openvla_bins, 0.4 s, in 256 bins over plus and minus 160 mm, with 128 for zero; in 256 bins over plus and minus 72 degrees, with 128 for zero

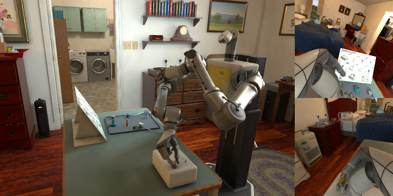R 118 282 916, 36 90 -24, -82 18 -55, 5, tips 16 35 134, 17 63 136, 7 49 68, -11 47 61. L 76 -111 1204, -42 34 84, 86 -13 49, 23, tips 14 -24 134, 17 -78 136, 7 -47 81, -11 -43 71. Base. Camera 658, 2 -95 -31

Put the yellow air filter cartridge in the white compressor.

128 129 128 128 128 128 15 126 117 131 126 143 133 128 128 129 128 128 129 128 128 128 128 128 128 57 128 128 128 128 128 128 128 128 128 128 128 128 128 128 128
